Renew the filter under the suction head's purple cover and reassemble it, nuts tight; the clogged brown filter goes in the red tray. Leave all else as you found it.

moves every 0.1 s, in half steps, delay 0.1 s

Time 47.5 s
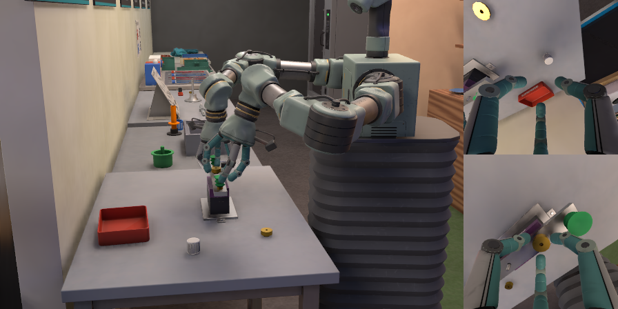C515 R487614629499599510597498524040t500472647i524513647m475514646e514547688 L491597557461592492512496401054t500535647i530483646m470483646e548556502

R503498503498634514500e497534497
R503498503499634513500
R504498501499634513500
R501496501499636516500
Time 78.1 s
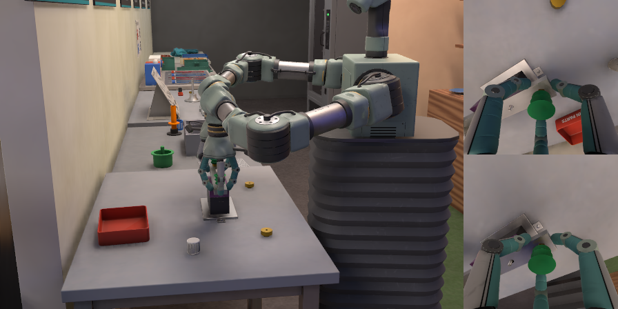C515 R485618645500600500582500558038t500473646i523514646m478514646e516547707 L490618593500600500509500400037t500527646i524487646m477488646e520568530

R520430502 L519428506
R544434505 L544434508
R575454509 L576454512
R601482511 L601482514
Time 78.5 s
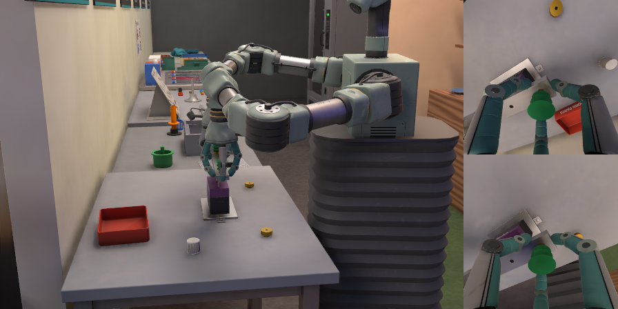C515 R488607645500600500582500558037t500473646i523514646m478514646e517540709 L492607594500600500509500400037t500526646i524487646m477488645e519562530

R612504513m514488493 L611506514
R605532512 L604532513
R588560510 L587560511
R567586507 L564586510
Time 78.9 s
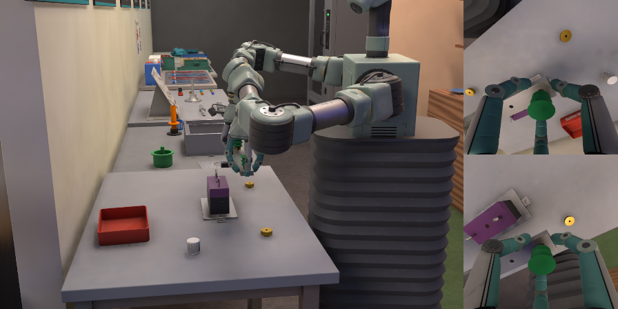C515 R505607647499600500582501558037t500473646i523514646m478514646e519540716 L510607595500600500509500400037t500526646i524487646m477488646e521564528

R544602505 L544602508
R526608502 L527606506
R514608502i485490493m513487493 L516606503m515505494
R508594500 L509594502
